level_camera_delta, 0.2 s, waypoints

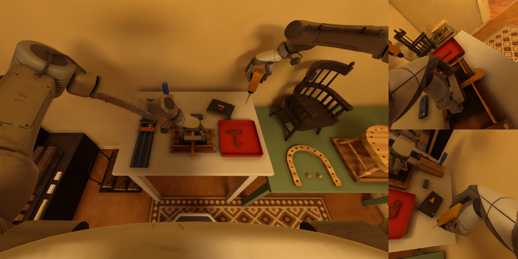R 290 458 608, 2 100 4, -90 0 43, 36, tips 14 23 134, 25 75 136, 7 75 136, -11 75 131. L -8 637 396, 2 100 0, -100 2 0, 84, tips 10 0 134, 26 -101 136, 7 -101 135, -11 -47 60. Base. Head 0 55. Camera 681, 0 82 57, 100 0 0

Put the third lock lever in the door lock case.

R500499500500500500485t505539486i498477493m499488496r500495499 L500507500500500500485t498492500i500503500m500505500r500501500 B500500500
